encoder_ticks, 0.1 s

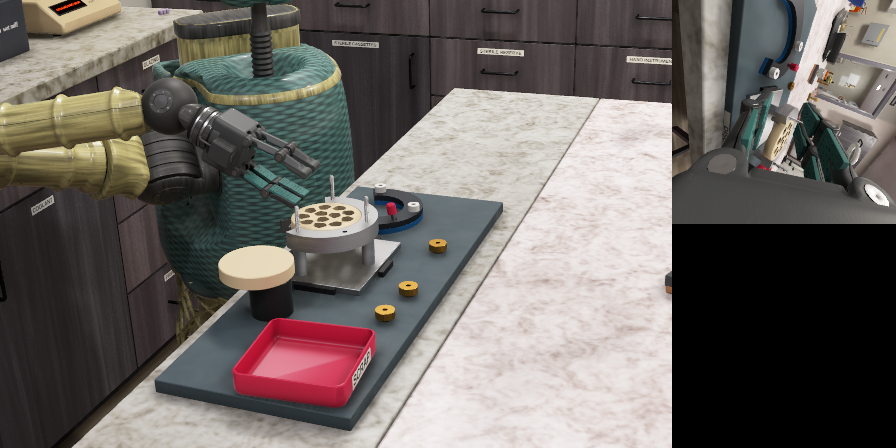R joints 135 66 74 131 92 37 -59, 623 -115 1124, 62 66 -42, 29 31 91, 40. Torso joints 431. Camera 2058 -536 1700, -87 29 -40, 34 94 -5
3578,2798,2893,3543,3093,2469,1379,40,431

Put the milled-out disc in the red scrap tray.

3517,2854,2874,3549,2933,2321,1429,40,432
